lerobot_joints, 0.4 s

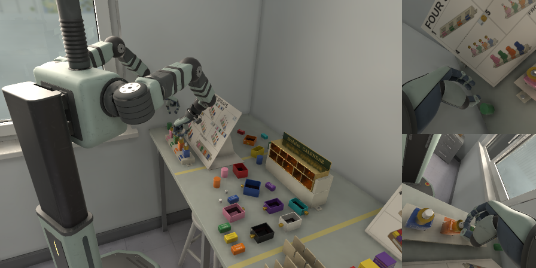R joints 103 -4 1 67 -48 -43 -84, 484 -45 91, 0 0 -100, -50 87 0, 0, tips 15 33 89, 17 42 90, 6 37 55, -8 35 49. L joints 111 0 -2 70 -20 -7 -21, 644 138 125, 0 0 -100, -86 50 0, 22, tips 12 -22 104, 20 -57 106, 5 -57 105, -8 -33 56. Torso joints 817. Base. Camera -420 -781 708, 74 50 -46, 57 -82 2
{"right_j1.pos": 103.1, "right_j2.pos": -4.3, "right_j3.pos": 0.8, "right_j4.pos": 66.6, "right_j5.pos": -48.3, "right_j6.pos": -43.0, "right_j7.pos": -83.9, "right_grip.pos": 0, "right_thumb_x.pos": 14.9, "right_thumb_y.pos": 33.0, "right_thumb_z.pos": 88.9, "right_index_x.pos": 17.4, "right_index_y.pos": 41.6, "right_index_z.pos": 89.6, "right_middle_x.pos": 5.5, "right_middle_y.pos": 36.9, "right_middle_z.pos": 54.6, "right_ring_x.pos": -8.5, "right_ring_y.pos": 34.6, "right_ring_z.pos": 49.4, "left_j1.pos": 110.5, "left_j2.pos": -0.3, "left_j3.pos": -2.3, "left_j4.pos": 70.3, "left_j5.pos": -20.1, "left_j6.pos": -6.6, "left_j7.pos": -21.5, "left_grip.pos": 28, "left_thumb_x.pos": 12.4, "left_thumb_y.pos": -21.8, "left_thumb_z.pos": 104.5, "left_index_x.pos": 19.8, "left_index_y.pos": -56.6, "left_index_z.pos": 105.6, "left_middle_x.pos": 5.2, "left_middle_y.pos": -56.6, "left_middle_z.pos": 105.5, "left_ring_x.pos": -8.4, "left_ring_y.pos": -33.4, "left_ring_z.pos": 55.7, "t1.pos": 816.8, "forward.pos": 0.0, "left.pos": 0.0, "turn_left.pos": 0.0}

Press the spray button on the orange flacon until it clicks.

{"right_j1.pos": 104.6, "right_j2.pos": -4.4, "right_j3.pos": 0.5, "right_j4.pos": 68.5, "right_j5.pos": -48.5, "right_j6.pos": -42.7, "right_j7.pos": -83.7, "right_grip.pos": 7, "right_thumb_x.pos": 14.6, "right_thumb_y.pos": 24.1, "right_thumb_z.pos": 91.1, "right_index_x.pos": 16.0, "right_index_y.pos": 53.6, "right_index_z.pos": 91.8, "right_middle_x.pos": 5.5, "right_middle_y.pos": 36.9, "right_middle_z.pos": 59.2, "right_ring_x.pos": -8.5, "right_ring_y.pos": 33.7, "right_ring_z.pos": 54.3, "left_j1.pos": 111.0, "left_j2.pos": -0.3, "left_j3.pos": -2.4, "left_j4.pos": 70.9, "left_j5.pos": -20.2, "left_j6.pos": -6.4, "left_j7.pos": -21.5, "left_grip.pos": 27, "left_thumb_x.pos": 12.4, "left_thumb_y.pos": -21.6, "left_thumb_z.pos": 104.5, "left_index_x.pos": 19.8, "left_index_y.pos": -56.7, "left_index_z.pos": 105.5, "left_middle_x.pos": 5.2, "left_middle_y.pos": -57.1, "left_middle_z.pos": 105.8, "left_ring_x.pos": -8.4, "left_ring_y.pos": -33.4, "left_ring_z.pos": 55.2, "t1.pos": 816.1, "forward.pos": 0.0, "left.pos": 0.2, "turn_left.pos": 0.0}
